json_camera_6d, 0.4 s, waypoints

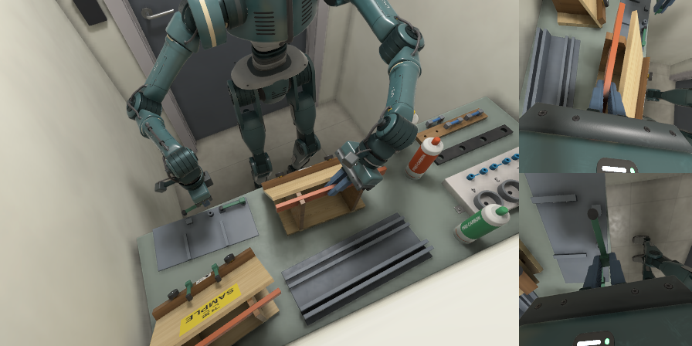R -167 82 854, 9 52 85, -48 -73 49, 15. L 183 40 714, -47 60 65, -32 -80 51, 9. Base. Camera 842, -10 -51 -86
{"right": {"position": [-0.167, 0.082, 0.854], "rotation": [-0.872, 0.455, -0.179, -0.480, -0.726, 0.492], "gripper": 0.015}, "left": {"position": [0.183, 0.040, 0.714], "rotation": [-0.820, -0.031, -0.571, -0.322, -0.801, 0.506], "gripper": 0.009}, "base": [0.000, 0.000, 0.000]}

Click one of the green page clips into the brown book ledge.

{"right": {"position": [-0.075, 0.015, 0.846], "rotation": [-0.645, 0.612, -0.458, -0.744, -0.364, 0.560], "gripper": 0.000}, "left": {"position": [0.183, 0.041, 0.714], "rotation": [-0.820, -0.030, -0.572, -0.323, -0.801, 0.505], "gripper": 0.000}, "base": [0.000, 0.000, 0.000]}
